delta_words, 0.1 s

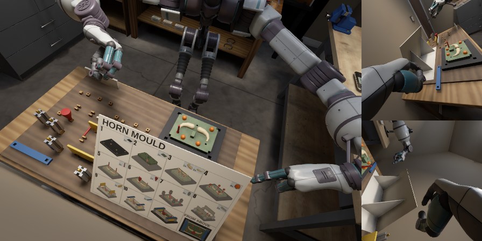R -187 411 403, -14 47 -87, 73 -55 -41, 8, tips 24 38 133, 26 78 135, 8 55 93. L 372 540 148, -14 99 0, 98 14 10, 0, tips 44 -96 117, 40 -136 150, 8 -50 80. Base. Camera 1494, 11 82 56, 99 -13 0

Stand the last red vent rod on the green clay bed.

R left 35 down 4 near 9 tipaway 8 cw 12 tipright 10 open 1t500500500i500500500m500500500 L right 0t500500500i500501500m500500500 B500500500
